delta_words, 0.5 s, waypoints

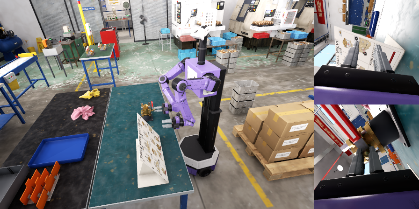R -71 890 1257, -100 0 -8, 3 90 -43, 16. L 4 862 1011, -100 0 -8, 0 100 0, 36. Base. Camera 982, -3 55 83, 100 6 0

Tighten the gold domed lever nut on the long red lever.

R right 1 near 2 tipaway 7 tipleft 1 open 13 L near 1 B500500500
